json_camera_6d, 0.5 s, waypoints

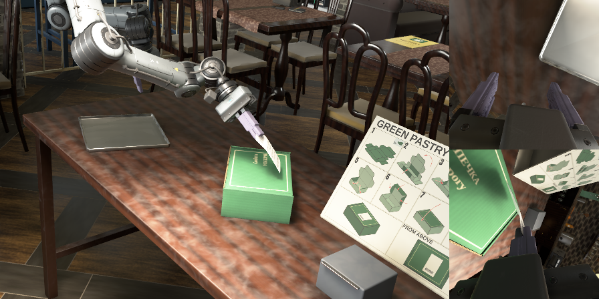R 85 -42 1446, 56 79 -24, 71 -61 -35, 0. L -256 -231 1951, 16 83 53, -87 37 -32, 80. Base. Camera 1545, 9 -90 -43
{"right": {"position": [0.085, -0.042, 1.446], "rotation": [0.427, -0.029, 0.904, 0.708, -0.612, -0.354], "gripper": 0.000}, "left": {"position": [-0.256, -0.231, 1.951], "rotation": [0.466, 0.412, -0.783, -0.871, 0.371, -0.323], "gripper": 0.080}, "base": [0.000, 0.000, 0.000]}

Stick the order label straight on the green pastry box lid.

{"right": {"position": [0.083, -0.023, 1.464], "rotation": [0.413, -0.033, 0.910, 0.708, -0.617, -0.344], "gripper": 0.000}, "left": {"position": [-0.255, -0.230, 1.951], "rotation": [0.466, 0.412, -0.783, -0.871, 0.371, -0.323], "gripper": 0.080}, "base": [0.000, 0.000, 0.000]}
